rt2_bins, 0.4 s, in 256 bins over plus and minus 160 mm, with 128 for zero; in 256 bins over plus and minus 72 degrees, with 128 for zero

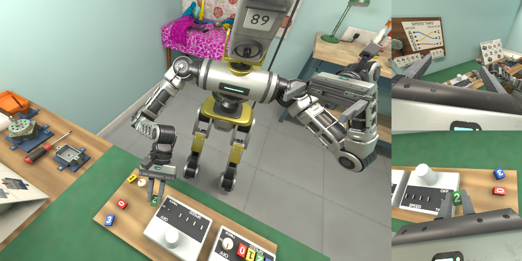R 536 -152 98, 70 10 -70, 14 -99 0, 21. L 350 172 445, 78 -63 -7, -62 -74 -25, 110. Base. Camera 711 -8 678, -65 -13 -75, -28 96 8

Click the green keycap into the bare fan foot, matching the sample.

0 138 204 136 128 128 103 255 128 128 128 128 128 128 0 128 128 128
